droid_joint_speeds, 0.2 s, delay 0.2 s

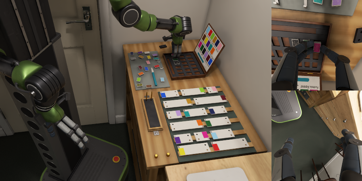R joints 7 -49 141 -1 -111 -2, 180 -232 1044, 36 -4 -93, 93 -9 36, 126, tips 0 -75 146, 12 74 147, -12 74 147. L joints 47 11 61 -42 -66 -91, 333 594 856, 1 0 -100, -51 86 0, 15, tips 0 17 145, 12 -15 146, -12 -15 146. Torso joints 838. Base. Camera 536 -556 1708, -25 65 -71, 93 38 2

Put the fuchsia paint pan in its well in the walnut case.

[0.00, 0.00, 0.00, 0.00, 0.00, 0.00, 0.00, 0.000, 0.000, 0.000, 0.000, 0.000, 0.000, 0.000, 0.000, 0.000, -0.01, 0.00, -0.01, 0.00, 0.00, 0.01, 1.00, 0.000, 0.000, 0.000, 0.000, 0.000, 0.000, 0.000, 0.000, 0.000, 0.000, 0.000, 0.000, 0.00]
